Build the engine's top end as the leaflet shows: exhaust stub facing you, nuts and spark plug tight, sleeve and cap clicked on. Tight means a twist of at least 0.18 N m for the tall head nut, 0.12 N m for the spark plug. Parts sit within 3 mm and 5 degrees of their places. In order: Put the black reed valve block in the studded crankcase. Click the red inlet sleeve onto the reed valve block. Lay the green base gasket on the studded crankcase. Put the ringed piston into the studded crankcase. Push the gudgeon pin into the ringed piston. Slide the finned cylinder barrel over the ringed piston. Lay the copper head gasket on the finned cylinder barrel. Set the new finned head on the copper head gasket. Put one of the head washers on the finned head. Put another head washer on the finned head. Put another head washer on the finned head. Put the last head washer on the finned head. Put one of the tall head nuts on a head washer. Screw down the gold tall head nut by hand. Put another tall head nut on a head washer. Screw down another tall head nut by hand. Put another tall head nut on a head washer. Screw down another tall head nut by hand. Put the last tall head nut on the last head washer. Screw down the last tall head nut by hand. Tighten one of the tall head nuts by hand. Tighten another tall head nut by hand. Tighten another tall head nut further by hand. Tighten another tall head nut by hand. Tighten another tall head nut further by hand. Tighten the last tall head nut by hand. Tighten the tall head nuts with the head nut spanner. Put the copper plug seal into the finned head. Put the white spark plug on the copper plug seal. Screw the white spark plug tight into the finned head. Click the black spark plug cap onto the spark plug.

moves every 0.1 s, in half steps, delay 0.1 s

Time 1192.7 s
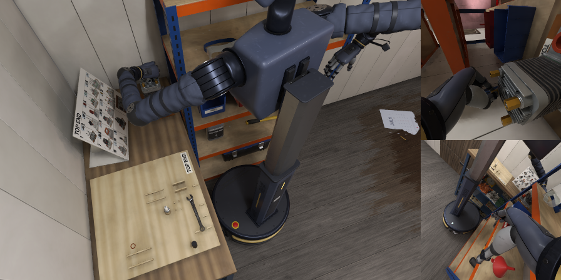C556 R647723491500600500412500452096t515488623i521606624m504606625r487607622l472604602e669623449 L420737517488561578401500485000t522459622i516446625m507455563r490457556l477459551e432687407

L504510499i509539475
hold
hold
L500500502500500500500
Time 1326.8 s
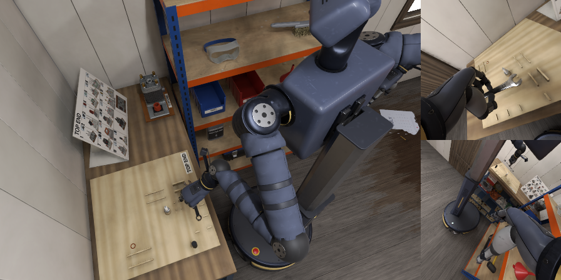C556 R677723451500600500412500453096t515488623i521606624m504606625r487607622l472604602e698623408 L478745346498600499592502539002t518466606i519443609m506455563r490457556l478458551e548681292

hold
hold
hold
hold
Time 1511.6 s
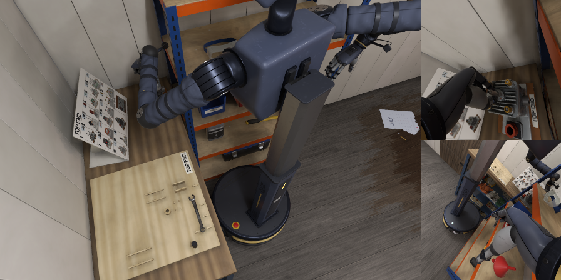C556 R648723490500600500412500453096t515488623i521606624m504606625r487607622l472604602e670623447 L415732506500600500574500433002t515467625i516442626m506456574r490460566l478461560e439695410

Lt501488497i502512496
Lt501488496m500500497r500500497l501500497
Lm500500497r500500497l501499497
Lm500500497
Lm500500497r500500497l500500498
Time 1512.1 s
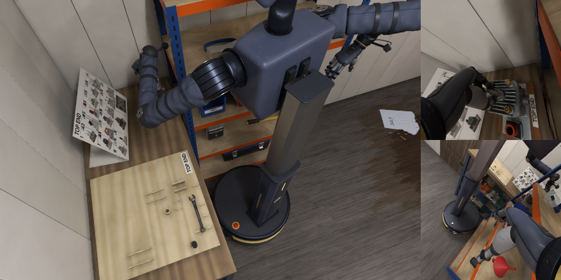C556 R648723490500600500412500453096t515488623i521606624m504606625r487607622l472604602e670623447 L415732506500600500574500433001t515465624i516443626m507456570r490460561l479461555e439695410

Lt501489497m500500497r500499497l500500498
hold
L500500500500508500500m500500497r500499498l500499498
L500502500500546500500
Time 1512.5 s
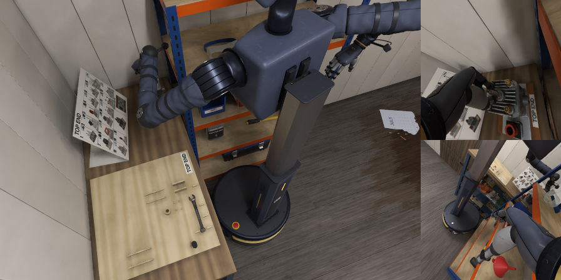C556 R648723490500600500412500453096t515488623i521606624m504606625r487607622l472604602e670623447 L415732507500600500574500433001t515465624i516443626m507456566r490460558l479460553e439695410

L500502500500586500500m500500497r500499498
L500502500500596500500
L500502500500592498500m500499498r499499499l500499499
L502502500500588498500
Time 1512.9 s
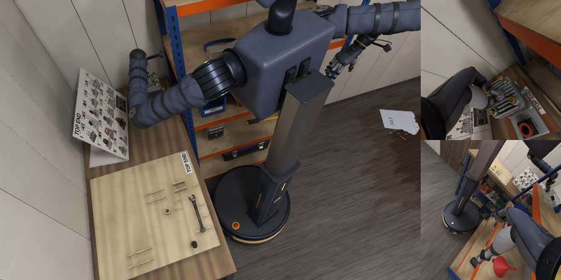C556 R648723490500600500412500453096t515488623i521606624m504606625r487607622l472604602e670623447 L415732507500600499525499403001t516465624i516443626m507456563r490459557l479459552e434689405

L502502500500588500500
L502502500500590498500r500498499
L501502498500596498500
L501502498500602500500
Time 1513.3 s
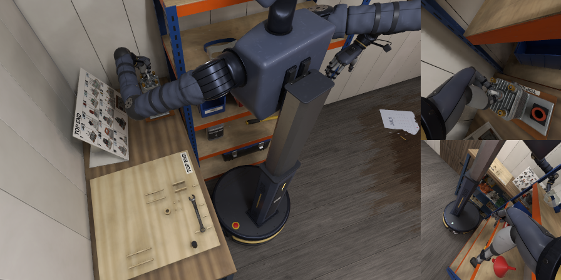C556 R648723490500600500412500453096t515488623i521606624m504606625r487607622l472604602e670623447 L415732507500600499459499409001t516465624i516442626m507455562r490457556l478459551e431684411

L501502498500598500500
L501502498500592500500
L501502498500572500500
L501500498500536500500
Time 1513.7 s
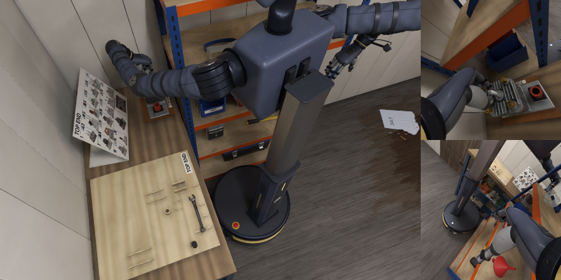C556 R648723490500600500412500453096t515488623i521606624m504606625r487607622l472604602e670623447 L415732507500600500410500457001t516465624i516442626m507455562r490457556l478459551e433676432

L501500498498510500500
hold
L499502496
hold
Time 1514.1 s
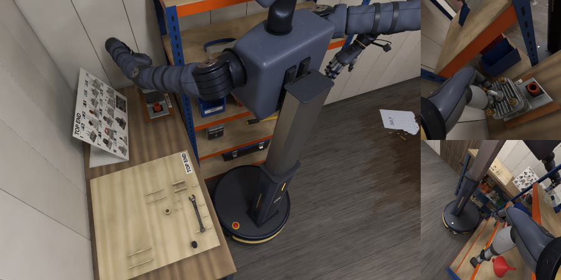C556 R648723490500600500412500453096t515488623i521606624m504606625r487607622l472604602e670623447 L415732507500600500406500466001t515465624i516443626m507455562r490457556l478459551e435673439

hold
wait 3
Lt500494498i501507498
Lt500499500i500501500
Lt500501500i500499500
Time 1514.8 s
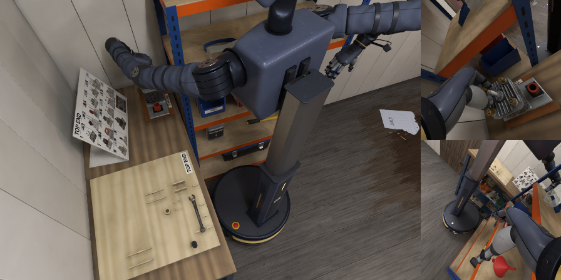C556 R648723490500600500412500453096t515488623i521606624m504606625r487607622l472604602e670623447 L415732507500600500406500466002t515466624i516443626m507455562r490457556l478459551e435673440

Lt500502500i500497500
Lt501503500i500496500
Lt500506500i499493500m500500502r500501502l500501501
Lt500504500i499495500m500501505r500502504l500501503
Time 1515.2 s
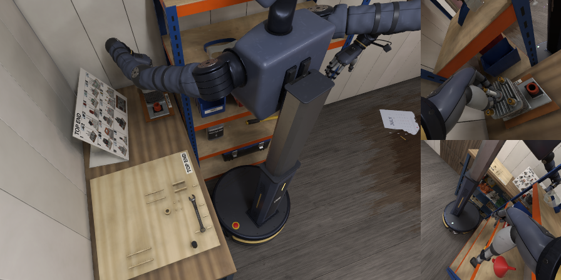C556 R648723490500600500412500453096t515488623i521606624m504606625r487607622l472604602e670623447 L415733506500600499406500466007t515469625i516439626m507455562r490457556l478459551e435673439

Lm500503506r500503505
Lm500500505r500501506l501501505
Lm500500504
L500500500500484500500m499499504r500499503l500500503
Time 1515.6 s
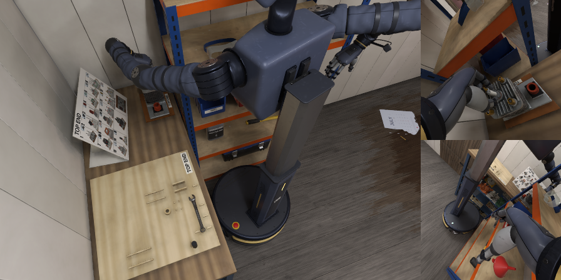C556 R648723490500600500412500453096t515488623i521606624m504606625r487607622l472604602e670623447 L415733506500600499406500465011t515472625i515434626m507457569r490459562l478460556e435673439

L498500500500450500500m499500502r500500502l500500502
L498500499500422500500m500500502r500500502l500500502e474542397
L498500499502406500500m500500502
L500500498502398500500m500500502r500501501
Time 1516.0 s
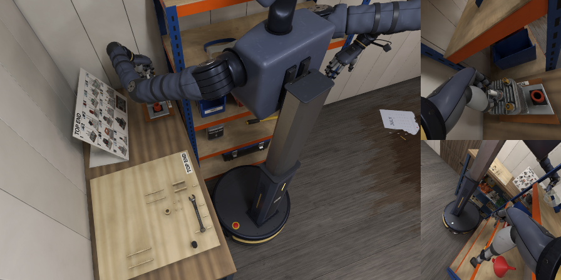C556 R648723490500600500412500453096t515488623i521606624m504606625r487607622l472604602e670623447 L415733507500600499428499430012t515472625i515434626m506457572r490459565l478460559e432678427

L502498500502398500500m500500502l501501501e499534410
L503498503502400501500e522550435
L503500503502400501500e549574466
L500500502502396500500e561578490
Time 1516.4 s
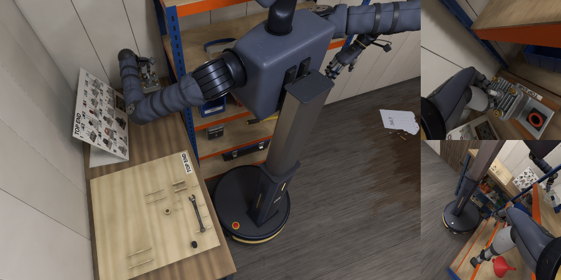C556 R648723490500600500412500453096t515488623i521606624m504606625r487607622l472604602e670623447 L415733507500600499495499400011t515472625i515434626m506457574r490460566l479461560e432687408

L496500499500394500500
L496500499499392502500
L498500499499414502500
L500500500500456502500
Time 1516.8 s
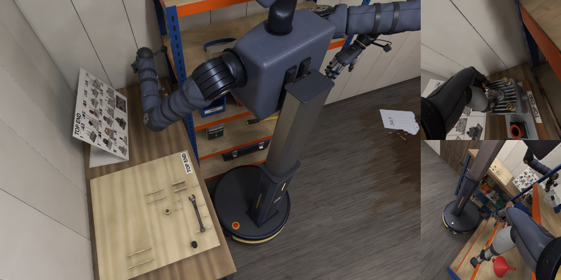C556 R648723490500600500412500453096t515488623i521606624m504606625r487607622l472604602e670623447 L415732506501600500567500425012t515472625i515434626m506457574r490460566l479461560e444700409

hold
hold
hold
hold
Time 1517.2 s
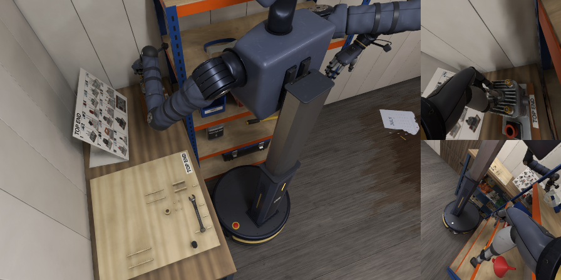C556 R648723490500600500412500453096t515488623i521606624m504606625r487607622l472604602e670623447 L415732506500600501575500433011t515472625i515434626m506457574r490460566l479461560e447702412

Lt500495500i501506500
Li501507500
Lt500495500i501508500
Lt500495500i501507500
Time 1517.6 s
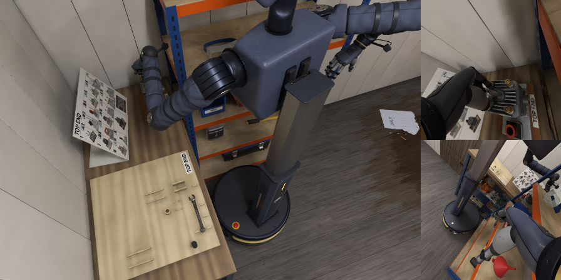C556 R648723490500600500412500453096t515488623i521606624m504606625r487607622l472604602e670623447 L415733506500600500574500433005t515468625i516440626m506457574r490460566l479461560e447702412

Lt500495500i501507500
Lt500497499i500506498
Lt501492497i501509496m500500498r500500498l500499498
Lt501488495i502513494m500500497r500500497l501500497
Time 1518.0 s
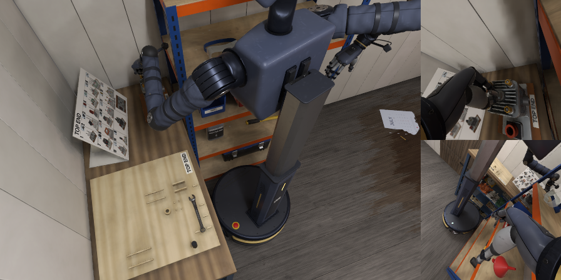C556 R648723490500600500412500453096t515488623i521606624m504606625r487607622l472604602e670623447 L415732507500600500574500433002t515467625i516443627m506457574r490460566l479461560e447702412

Lt501488496m500500497r500500497l501500497
Li502512496m500500497r500500497l501500497
Lm500500497r500500497
Lm500500497r500500497l500500498
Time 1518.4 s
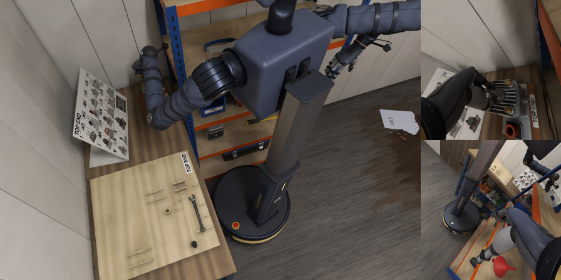C556 R648723490500600500412500453096t515488623i521606624m504606625r487607622l472604602e670623447 L415733506500600500574500433001t515466624i516443626m506456570r490460562l479461556e447702412

Lm500500497r500500497l500500498
hold
Lm500500497r500499498l500499498
L500498500500506500500
L502500500500538500500m500500497r500499498
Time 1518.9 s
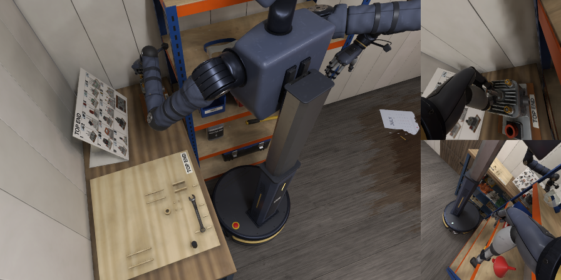C556 R648723490500600500412500453096t515488623i521606624m504606625r487607622l472604602e670623447 L415733507500600500574500433001t515466624i516444626m507456567r490460559l479461553e447702412

L502500500500572500500
L502500500500588498500t501489497m500499498r499499499l500499499
L502500500500592498500
L502500500500592500500
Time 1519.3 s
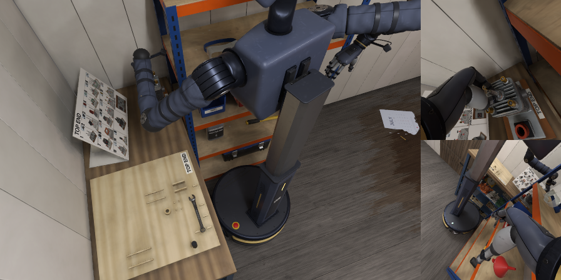C556 R648723490500600500412500453096t515488623i521606624m504606625r487607622l472604602e670623447 L415733507500600500538500408001t516465624i516443626m507456564r490459557l479460552e441697407

L504500499500586500500t500490497r500498499l500499499
L504500499501554498500
L504500499501520498500
Lt499492497i502511496
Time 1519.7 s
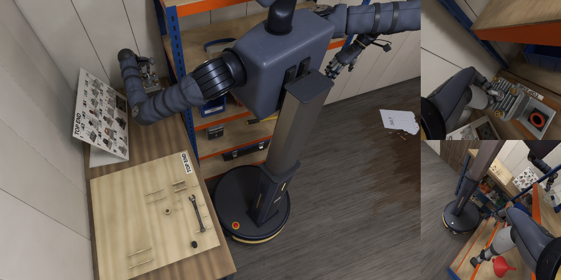C556 R648723490500600500412500453096t515488623i521606624m504606625r487607622l472604602e670623447 L415733507500600500483500402001t516465624i516443626m507455563r490457556l478458551e435691410

Lt499491497i502512495
L501500498500506500500t499490497i502513495
L503500497498538500500
L503500497498572500500
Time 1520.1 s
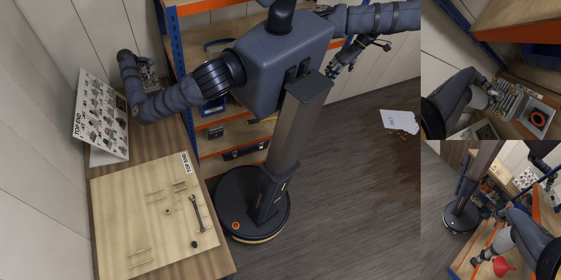C556 R648723490500600500412500453096t515488623i521606624m504606625r487607622l472604602e670623447 L415733507500600500479500402001t515465624i516443626m507455563r490457556l478458551e435691410

L503500497498590499500
L503500497498592499500
L501500498500592500500t501493498i502512496
L501500498500586500500t501496499i502508498l500500501
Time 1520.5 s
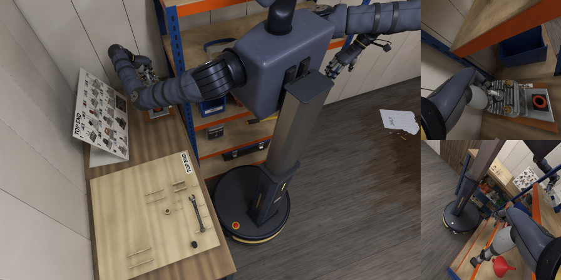C556 R648723490500600500412500453096t515488623i521606624m504606625r487607622l472604602e670623447 L415733507500600500428500431001t514465624i516443626m507455563r490457556l478458551e434683425

L501500496500554500500t500497499i501507498m500500501r500501501l501501502
L501500496m500501502r500501502
Lt500494499m500501503r500501502l501501502
L499500494498500500500t501492498i501507498
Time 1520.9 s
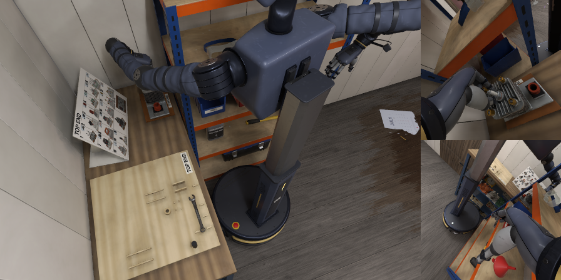C556 R649723490500600500412500453096t515488623i521606624m504606625r487607622l472604602e670623447 L416733507500600500406500466003t514467624i516443626m507456564r490458557l479459552e436675440

Lt502491498i502509497m500499500l500499500
Lt503491497i502511496m500499498r500499499l500499499
Lt503490497i502513496r500499498l500499498
Lt503489497m500500498
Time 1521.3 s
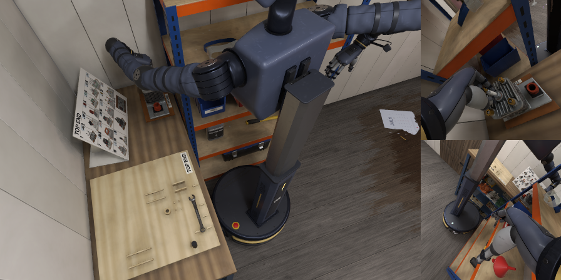C556 R648723490500600500412500453096t515488623i521606624m504606625r487607622l472604602e670623447 L416733506500600499406500466002t513466624i516443626m507455565r490458558l478458553e436674440

L498500499t503491497i502510496
Lt503494498i501507497
Lt503493498i501508497
Lt503492498i501510497
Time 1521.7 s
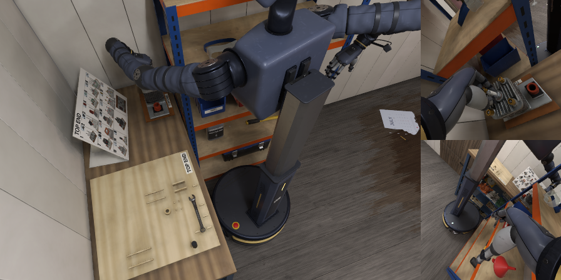C556 R648723490500600500412500453096t515488623i521606624m504606625r487607622l472604602e670623447 L416733506500600499406500466002t514466624i516443626m507455563r490457556l478458551e437674440

Lt503491498i502511497
Lt502495499i501507498
Lt500498499i500502499
Lt500501500i500499500
Lt500502500i500498500
Lt501504500i500497500
Lt500505500i499496499
Lt501503500i499493499m500499503r500501502l501502502
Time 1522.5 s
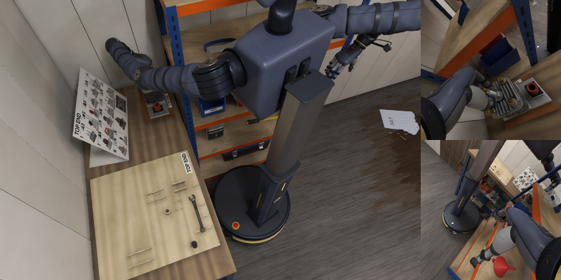C556 R648723490500600500412500453096t515488623i521606624m504606625r487607622l472604602e670623447 L415733506500600499406500466006t514468624i516440626m507455563r490457556l478458551e436674440

Li499495499m500501504r500502507l500501503
Li500498500m500501508r500502506l500502506
Lm500500505r500501503
L500500500500494500500m499499504r500500502l500500503
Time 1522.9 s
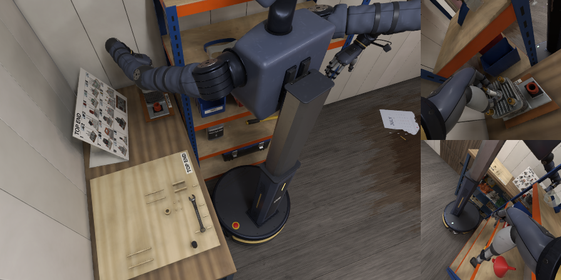C556 R648723490500600500412500453096t515488623i521606624m504606625r487607622l472604602e670623447 L415733506500600499406500466011t515471624i515434625m507456568r490459562l478460555e436674440

L500500502500462500500m499500502r500500502l500500502
L500500500500428500500m500500502
L499500496502406500500m500500502r500500502
L497500497502396500500m500500502l501500501
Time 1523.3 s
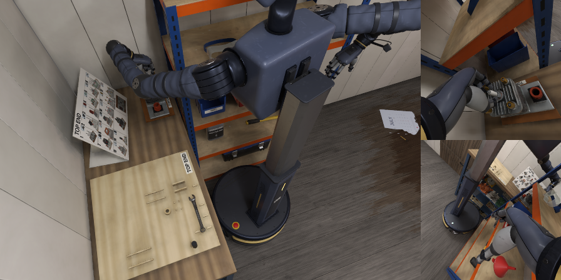C556 R648723490500600500412500453096t515488623i521606624m504606625r487607622l472604602e670623447 L415733507500600499419499442011t515471624i515435625m506456572r490460564l478461558e435681430

L498500499502392500500
L503498503502394501500e530558433
L503498503502396501500e551568463
L500500502500396500500
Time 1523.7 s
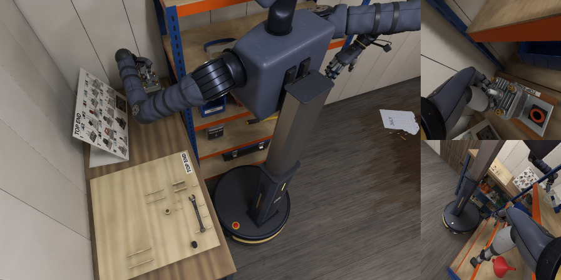C556 R648723490500600500412500453096t515488623i521606624m504606625r487607622l472604602e670623447 L415733506500600499484499401011t515471624i515435625m506456574r490460566l479461559e437693411

L498500500500394500500e550548505
L498500499500392502500
L498500499500410502500
L498498500499452502500
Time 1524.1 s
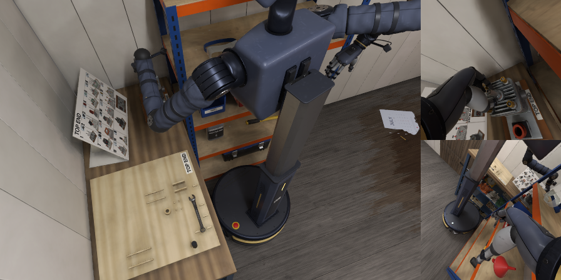C556 R648723490500600500412500453096t515488623i521606624m504606625r487607622l472604602e670623447 L415733506501600500559499419011t515471624i515435625m506456574r490460566l479461559e448704411

hold
hold
hold
L500500498500500500500
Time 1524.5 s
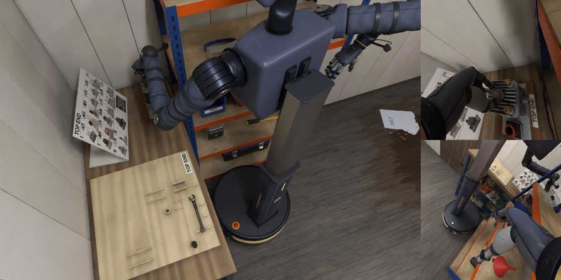C556 R649723490500600500412500453096t515488623i521606624m504606625r487607622l472604602e670623447 L415733507500600500574500433011t515471624i515435625m506456574r490460566l479461559e452706414

hold
L502500501e479486490
Le455468482
Le446458480
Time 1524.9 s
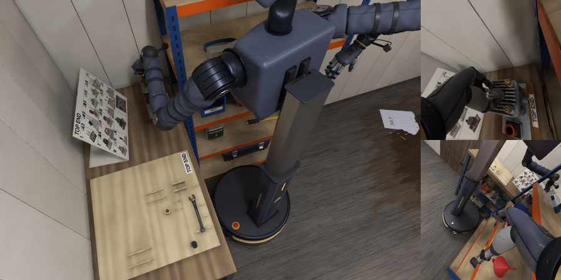C556 R649723490500600500412500453096t515488623i521606624m504606625r487607622l472604602e670623447 L415733507500600500574500433011t515471624i515435625m506456574r490460566l479461559e450705414

Le449454483
Le452452487
Le454450488
L500500500e459450491
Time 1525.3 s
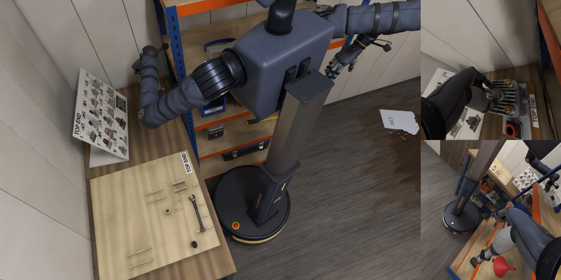C556 R648723490500600500412500453096t515488623i521606624m504606625r487607622l472604602e670623447 L415733507500600500574500433011t515471624i515435625m506456574r490460566l479461559e439695410

Le462450495
Le465450498
Le469450501
Le480464501
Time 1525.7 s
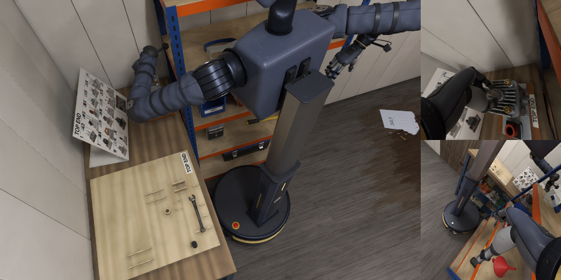C556 R648723490500600500412500453096t515488623i521606624m504606625r487607622l472604602e670623447 L415733507500600500574500433011t515471624i515435625m506456574r490460566l479461559e430684409

hold
hold
hold
L500500500
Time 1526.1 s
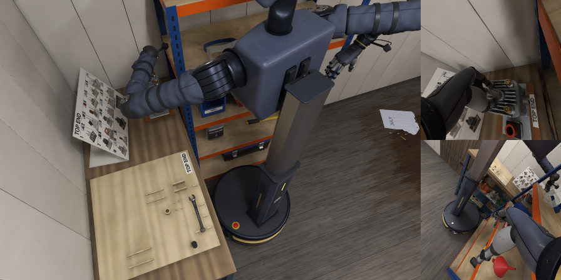C556 R648723490500600500412500453096t515488623i521606624m504606625r487607622l472604602e670623447 L415733506500600500574500433011t515471624i515435625m506456574r490460566l479461559e428679409

Lt500498500i499502500
Lt500496500i500504500
Li500505500
Lt500496500i501505500
Lt500497500i500505500
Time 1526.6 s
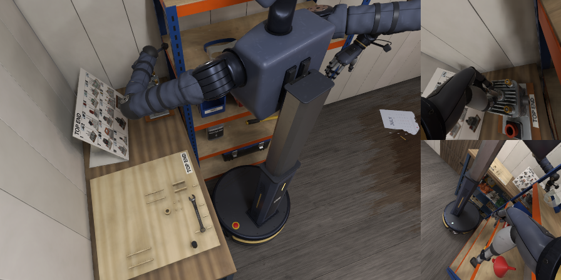C556 R648723490500600500412500453096t515488623i521606624m504606625r487607622l472604602e670623447 L415733506500600500574500433005t515468624i515439625m506456574r490460566l479461559e428680409

Lt500496500i500505500
Lt500501500i500505500
Lt501497499i501504499
Lt501492498i501507497m500500498r500500498l500500498
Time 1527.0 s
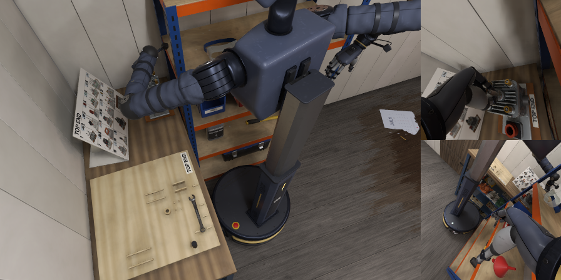C556 R648723490500600500412500453096t515488623i521606624m504606625r487607622l472604602e670623447 L415733507500600500574500433003t515467624i516443626m506456574r490460566l479461559e428680409

Lt501488496i502511495m500500497r500500497
Lm500500497l501500497
Lt501488496m500500497r500500497
Lt501489497m500500497r500500497l501500498
Lm500500497l500500498
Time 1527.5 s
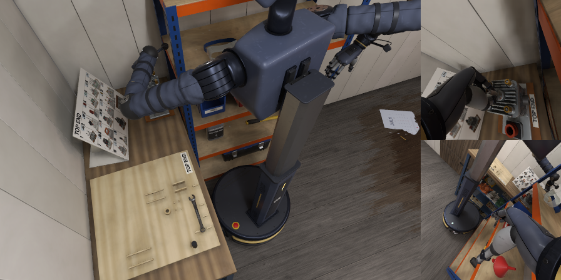C556 R648723490500600500412500453096t515488623i521606624m504606625r487607622l472604602e670623447 L415733506500600500574500433001t515466624i516443625m506456570r490460562l479461556e428680409

Lm500500497r500500497l500500498
hold
Lm500500497r500499497l500499498
L500498500500502500500
L500500500500532500500m500500497r499499498l500499498
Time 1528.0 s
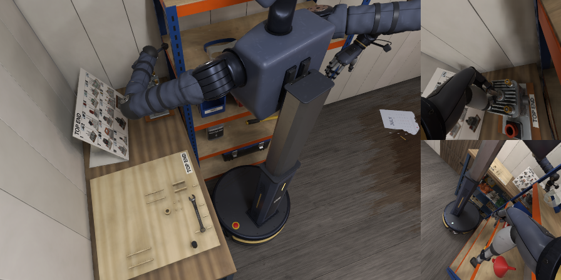C556 R648723490500600500412500453096t515488623i521606624m504606625r487607622l472604602e670623447 L415733506500600500574500433001t515466624i516443625m506455566r491460558l479460553e428680409

L502500500500570500500e481468472
L502500500500586500500
L500500500500580500500i502512496m500500499r500498499l500499499
L502500500501574498500
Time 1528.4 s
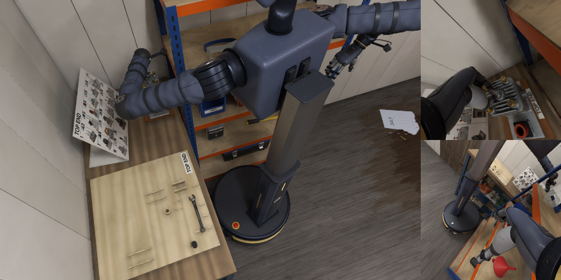C556 R648723490500600500412500453096t515488623i521606624m504606625r487607622l472604602e670623447 L415733506500600499541499409001t515465624i516442625m506455564r490459557l479459551e425674405

L502500501502564500500
L502498501502536500500
Lt500493498i502509497
Lt500495498i501507498l500500501
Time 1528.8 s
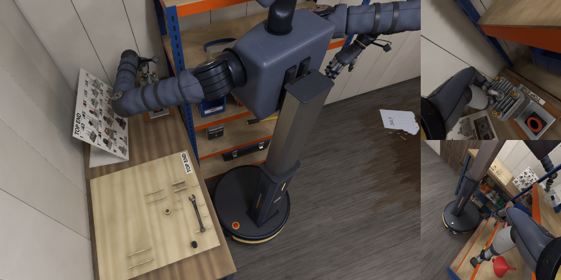C556 R648723490500600500412500453096t515488623i521606624m504606625r487607622l472604602e670623447 L415733507500600500499500400001t516465624i516443625m506455563r490457556l478458551e424672405

Lt500493498i501508498m500500501r500500501
L502500500498510500500i501509497
L502500500498538500500t500495499i501506498
L502500500500562500500m500500502r500501501l501501501
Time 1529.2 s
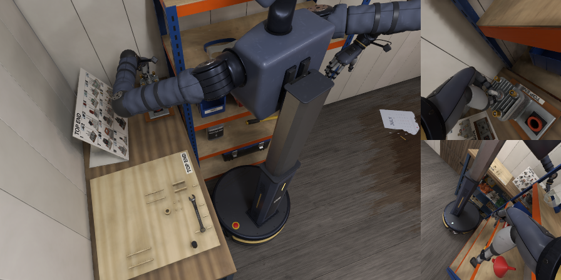C556 R648723490500600500412500453096t515488623i521606624m504606625r487607622l472604602e670623447 L415733507500600500496500400001t516465624i516442626m507455564r490457557l478458552e424672406

L501502498500574500500r500501502
L503500497500574500500m500500502l501501502
L504500499500548500500t499496499
L502500500500518500500t499495499i501507498
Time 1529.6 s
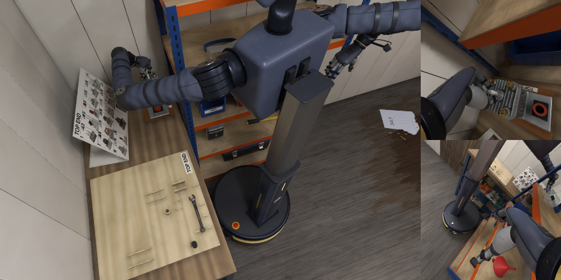C556 R648723490500600500412500453096t515488623i521606624m504606625r487607622l472604602e670623447 L415733507500600500448500415002t516465624i516442626m507456566r490458558l479459553e426673415

hold
Lt500493498i501507498
L500500498500506500500t500494498l500500499
L500502498500534500500m500500499r500500499e506490534
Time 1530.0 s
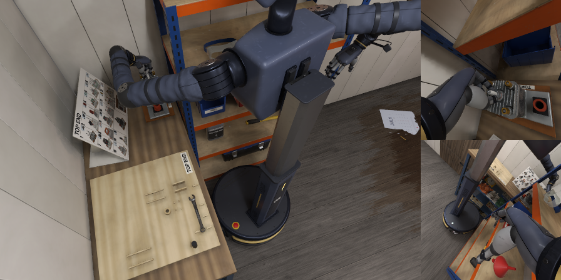C556 R648723490500600500412500453096t515488623i521606624m504606625r487607622l472604602e670623447 L415733507500600500441500419002t515466625i516442626m507455566r490458559l479459554e426673417

L500502500498562500500
L500500500498576500500
L500500500500574500500
L502500500500546500500t500494498i502509497
